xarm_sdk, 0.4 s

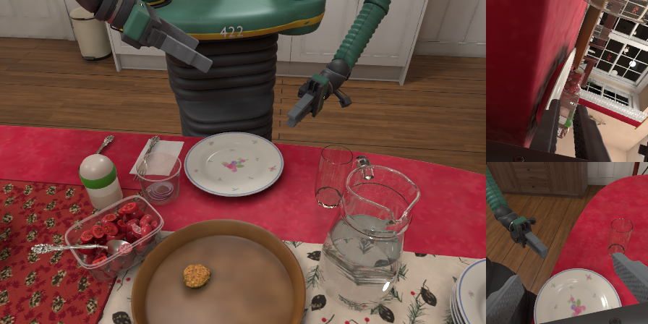R 389 -96 306, -5 80 -60, 99 12 7, 110. L 282 149 55, 67 -73 -13, 18 0 98, 18. Camera 1094 -135 616, -75 14 -64, 18 98 0
right.set_servo_cartesian([388.9, -95.5, 305.6, 173.0, -52.9, 102.5])
right.set_gripper_position(850)
left.set_servo_cartesian([282.4, 148.8, 54.8, 97.3, 7.6, 43.5])
left.set_gripper_position(140)

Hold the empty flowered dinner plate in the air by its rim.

right.set_servo_cartesian([388.9, -95.5, 305.5, 173.0, -52.9, 102.6])
left.set_servo_cartesian([275.9, 103.3, 30.9, 98.0, 0.3, 40.0])
